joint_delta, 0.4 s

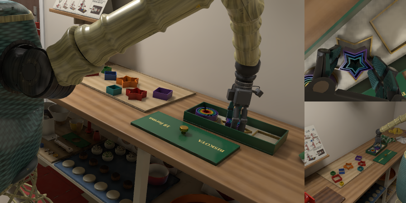R joints 162 50 -16 104 -52 -51 66, 594 -650 34, 0 1 -100, -91 -42 0, 77. Torso joints 566. Base. Camera -546 -835 533, 84 40 -37, 46 -88 9

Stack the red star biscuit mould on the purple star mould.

R528481502506519474499500 B500500500
